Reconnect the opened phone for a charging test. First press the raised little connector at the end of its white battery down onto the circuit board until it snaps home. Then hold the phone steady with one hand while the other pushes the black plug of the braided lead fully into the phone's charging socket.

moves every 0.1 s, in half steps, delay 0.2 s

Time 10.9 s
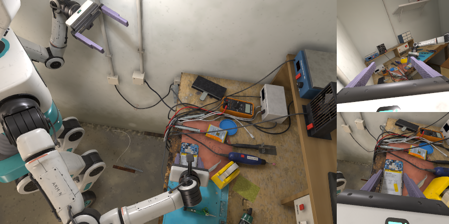C558 R530721334512573567599499484076e451671266 L457642417582507443443523421128e372706449

R494448504500490500500 L507528460500502510500
R484432507500484500500 L508536450500502512500
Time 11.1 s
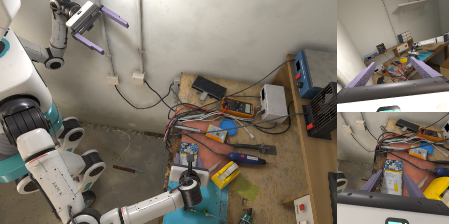C558 R529720334510573568599500485076e451670266 L458643415582508443443522421128e372706449

R469422515500476498500 L508542442501502514500
R449426524500468498500 L510546440501504514500e503510468
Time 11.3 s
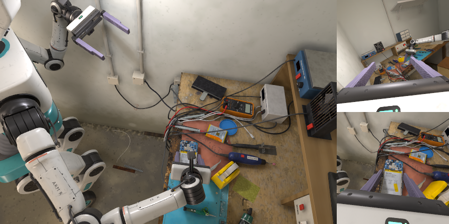C558 R528714335507573568599500490076e452668265 L459646410581512442441520422120e372706448

R433444529500466500500 L510546440501504514500
R425462533502464502500 L510548438501502516500
